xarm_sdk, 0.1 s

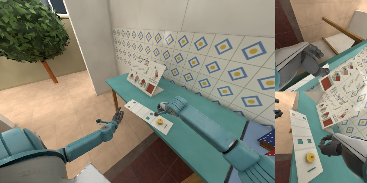R 543 110 927, 1 0 -100, 86 51 1, 0, tips 33 78 95, 29 110 121, 6 40 64. L 482 414 853, 93 26 26, -25 -7 97, 48, tips 15 -15 124, 23 -78 126, 6 -78 125. Base. Head 31 37. Camera 132 46 1409, 69 42 -60, 52 -85 0
right.set_servo_cartesian([542.7, 110.2, 926.6, 179.3, 0.4, 120.8])
right.set_gripper_position(0)
right.move_thumb(33.2, 78.2, 94.5)
right.move_index(29.0, 109.9, 121.2)
right.move_middle(5.6, 40.2, 64.3)
left.set_servo_cartesian([481.5, 414.2, 852.5, 75.1, 0.0, 105.4])
left.set_gripper_position(423)
left.move_thumb(15.0, -15.3, 124.1)
left.move_index(23.5, -78.2, 125.6)
left.move_middle(6.2, -77.9, 125.3)
base.move(0.0, 0.0, 0.0)
head.move(31.2, 36.7)

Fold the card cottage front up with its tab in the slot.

right.set_servo_cartesian([542.0, 95.2, 934.6, 177.4, 1.9, 126.3])
right.move_thumb(32.2, 78.2, 94.5)
right.move_index(29.1, 109.6, 121.3)
right.move_middle(5.5, 39.7, 64.2)
left.set_servo_cartesian([481.5, 414.0, 852.7, 75.1, 0.0, 105.4])
left.set_gripper_position(425)
left.move_thumb(15.0, -14.7, 124.3)
left.move_middle(6.2, -78.1, 125.3)
base.move(0.2, 0.1, 0.0)
